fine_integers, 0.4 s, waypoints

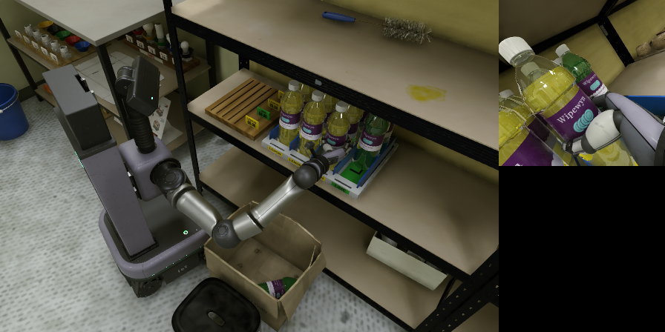R 559 -410 718, 66 75 -3, 75 -66 -1, 58, tips 9 6 105, 17 78 107, 3 77 105, -11 79 102. Base. Camera -167 -947 1521, 39 55 -74, 82 -58 0
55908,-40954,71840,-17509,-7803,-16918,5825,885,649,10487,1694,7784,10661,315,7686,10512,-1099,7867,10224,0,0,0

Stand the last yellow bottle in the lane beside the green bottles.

55703,-40932,72663,-17781,-7730,-16971,4372,1527,3244,10191,1770,6614,10764,365,6848,10442,-1098,7354,10225,3,-2,-4
